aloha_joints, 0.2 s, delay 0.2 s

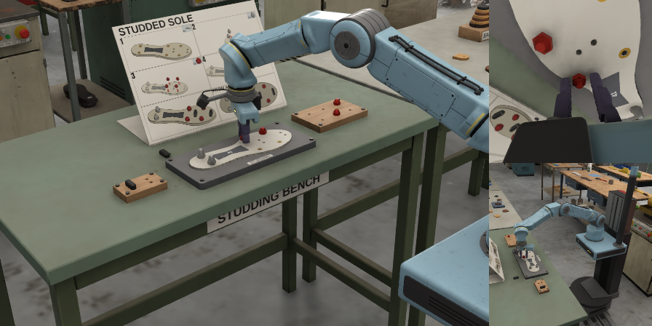R joints -13 61 -2 53 -21 78 103, 731 144 919, 0 0 -100, -92 40 0, 26. Torso joints 529. Base. Camera -480 1065 1608, 71 -54 -45, -62 -79 -3
[-0.227, 1.061, -0.036, 0.920, -0.358, 1.369, 1.794, 0.36, 0.529, 0.000, 0.000, 0.000]

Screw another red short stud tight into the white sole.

[-0.183, 1.076, 0.113, 0.889, -0.513, 1.398, 1.039, 0.36, 0.529, 0.000, 0.000, 0.000]
